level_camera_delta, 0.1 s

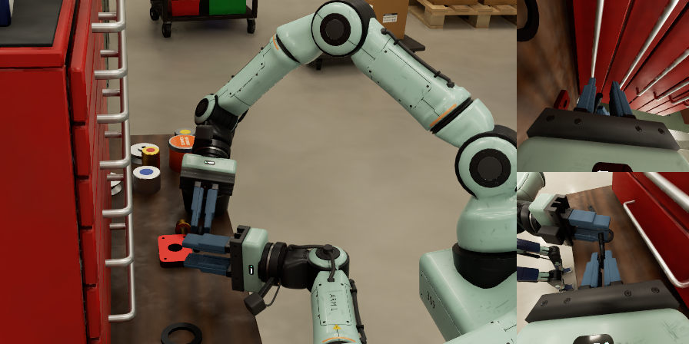R -67 675 1098, -7 55 -83, -99 -11 1, 11. L -76 681 1023, -96 6 28, -7 -100 -2, 28. Camera 794, 2 46 89, 100 -5 0

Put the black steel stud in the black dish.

R500500500500500500489 L501501504500528498500
